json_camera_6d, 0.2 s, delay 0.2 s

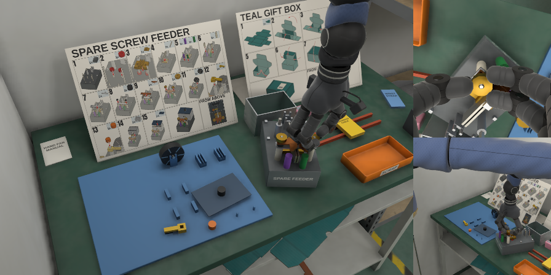R 252 4 866, -1 73 69, -81 40 -43, 14, tips 0 -22 158, 15 14 161, -15 16 161. Base. Camera 734, 0 -73 -69
{"arm": {"position": [0.252, 0.004, 0.866], "rotation": [0.581, 0.562, -0.588, -0.814, 0.396, -0.426], "gripper": 0.014, "thumb": [0.000, -0.022, 0.158], "index": [0.015, 0.014, 0.161], "middle": [-0.015, 0.016, 0.161]}, "base": [0.000, 0.000, 0.000]}

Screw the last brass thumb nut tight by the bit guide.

{"arm": {"position": [0.252, 0.005, 0.867], "rotation": [0.012, 0.687, -0.727, -1.000, 0.003, -0.013], "gripper": 0.000, "thumb": [0.000, -0.006, 0.150], "index": [0.015, 0.001, 0.153], "middle": [-0.015, 0.000, 0.152]}, "base": [0.000, 0.000, 0.000]}
